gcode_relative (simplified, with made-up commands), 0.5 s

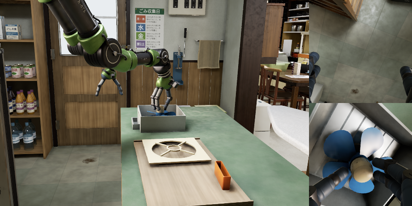R 578 107 90, -17 -8 -98, -89 -41 19, 39, tips 0 -28 145, 12 27 147, -12 28 146. L 442 594 68, 0 0 -100, -100 0 0, 126, tips 0 75 145, 12 -74 147, -12 -74 147. Base. Camera 65 -1089 427, 36 90 -24, 93 -37 2

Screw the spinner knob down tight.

T1 G91 G1 X-0.3 Y0.1 Z-0.5 A0.1 B-0.2 C-3.7 S28.5
T1 M100 (thumb) 0.0 5.6 1.0
T1 M100 (index) 0.0 -4.5 -0.2
T1 M100 (middle) 0.0 -5.4 0.6
